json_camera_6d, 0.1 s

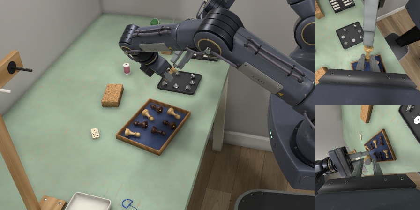R 68 -144 1252, -58 81 0, 59 43 69, 29. L 32 -97 1251, 46 42 78, 63 47 -62, 16. Camera 1670, -5 -77 -63
{"right": {"position": [0.068, -0.144, 1.252], "rotation": [-0.558, -0.400, 0.727, 0.589, 0.426, 0.686], "gripper": 0.029}, "left": {"position": [0.032, -0.097, 1.251], "rotation": [0.625, -0.779, 0.045, 0.627, 0.467, -0.623], "gripper": 0.016}}

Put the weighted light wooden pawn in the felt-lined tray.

{"right": {"position": [0.068, -0.143, 1.253], "rotation": [-0.786, -0.550, 0.284, 0.228, 0.170, 0.959], "gripper": 0.029}, "left": {"position": [0.032, -0.097, 1.251], "rotation": [0.625, -0.779, 0.045, 0.627, 0.467, -0.623], "gripper": 0.000}}
